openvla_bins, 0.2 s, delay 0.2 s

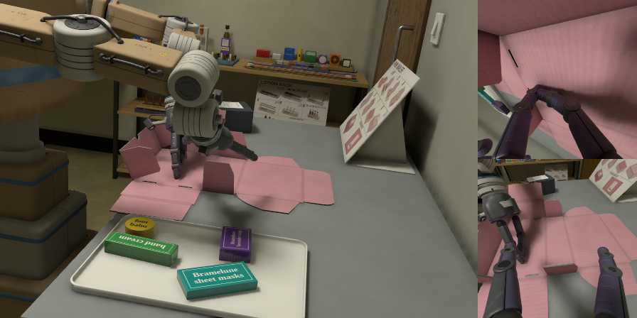R -42 -23 1050, 12 20 97, 96 24 -17, 126, tips 0 -77 146, 0 76 147. L -136 28 1157, 8 98 -18, 20 16 97, 0, tips 0 -25 137, 0 -33 157. Base. Camera 1212, 10 -94 -33

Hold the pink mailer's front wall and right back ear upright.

126 144 134 128 126 127 249 128 130 128 128 126 128 128 128 128 128 128 128 0 128 128 128 128 128 128 128 128 128
